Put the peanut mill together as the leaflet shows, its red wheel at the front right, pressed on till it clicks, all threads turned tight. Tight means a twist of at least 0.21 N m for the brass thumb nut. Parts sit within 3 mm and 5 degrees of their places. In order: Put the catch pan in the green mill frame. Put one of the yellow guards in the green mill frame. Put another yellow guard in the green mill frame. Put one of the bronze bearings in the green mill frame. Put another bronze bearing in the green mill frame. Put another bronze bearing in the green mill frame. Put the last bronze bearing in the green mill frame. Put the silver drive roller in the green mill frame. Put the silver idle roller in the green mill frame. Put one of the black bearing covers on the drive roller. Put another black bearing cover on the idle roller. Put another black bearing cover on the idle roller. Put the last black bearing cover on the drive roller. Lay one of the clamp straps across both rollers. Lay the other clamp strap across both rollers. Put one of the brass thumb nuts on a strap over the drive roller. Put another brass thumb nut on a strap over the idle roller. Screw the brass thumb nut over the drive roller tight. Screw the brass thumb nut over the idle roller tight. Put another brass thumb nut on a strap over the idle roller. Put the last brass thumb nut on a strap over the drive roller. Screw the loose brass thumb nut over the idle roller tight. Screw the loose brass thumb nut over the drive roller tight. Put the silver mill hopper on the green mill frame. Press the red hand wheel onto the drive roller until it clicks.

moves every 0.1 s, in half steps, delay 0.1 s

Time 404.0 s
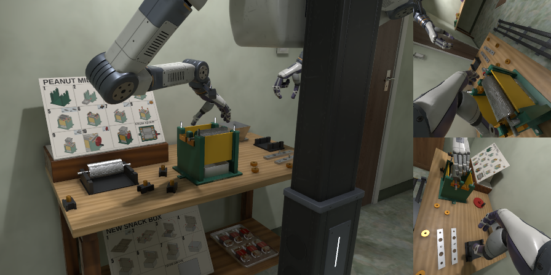C516 R586556598499600500400499504039t515520624i523573625m506573625r490541566l478539559e665467555 L503569541478593531414497448096t516524617i521379614m505379617r487381614l472387596e444523450

L378466483t499503498i500502502l499496497
L360486482501498497500
L361502484l500498498
L375516486
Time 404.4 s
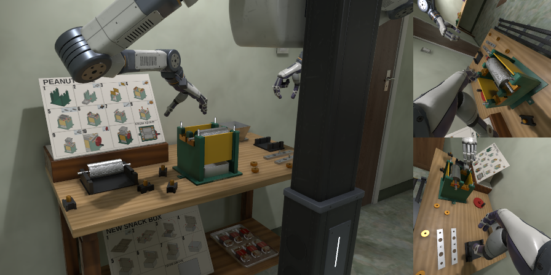C516 R586556598499600500400499504039t515520624i523573625m506573625r490541566l478539559e665467555 L477565538479593531415498448096t515527615i521381616m504379617r487379613l472384593e431508439

L397522490
L426524492
L452520495
L465518496
